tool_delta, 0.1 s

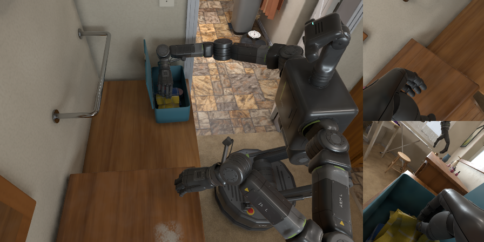R -34 921 856, 3 94 -33, 11 -33 -94, 0, tips 14 39 125, 19 53 126, 4 51 126, -12 44 120, -28 49 109. L 66 783 314, 0 100 0, 99 0 -13, 50, tips 15 -14 124, 21 -79 125, 4 -80 125, -13 -80 121, -27 -81 110. Base. Camera 1021, 3 80 60, 100 -3 0

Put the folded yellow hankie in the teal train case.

R500502502498501500500t504529487i500484493m501490495l500500500 L500500500500500500500t500500500i500500500m500500500r500500500l500500500 B500500500
